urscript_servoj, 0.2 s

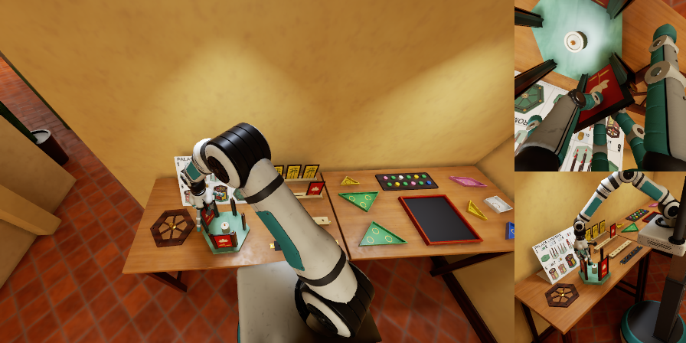R joints -39 46 96 1 38 -20, 493 361 1012, -1 1 -100, 52 85 1, 1, tips 0 -7 146, 99 -32 141, 6 7 147, -6 7 148, -99 -33 141. Torso joints 874. Base. Camera 19 180 1815, 64 -9 -76, -13 -99 0
servoj([-0.6871, 0.7984, 1.6761, 0.0231, 0.6631, -0.3495])
rq_move(254)
set_thumb([0.000, -0.007, 0.146])
set_index([0.099, -0.032, 0.141])
set_middle([0.006, 0.007, 0.147])
set_ring([-0.006, 0.007, 0.148])
set_little([-0.099, -0.033, 0.141])
set_torso([0.874])
set_base([0.000, 0.000, 0.0000])

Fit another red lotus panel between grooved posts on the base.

servoj([-0.6878, 0.8371, 1.6709, 0.0236, 0.6278, -0.3494])
rq_move(244)
set_thumb([0.000, 0.013, 0.131])
set_index([0.100, -0.033, 0.140])
set_middle([-0.006, -0.008, 0.134])
set_ring([0.007, -0.009, 0.134])
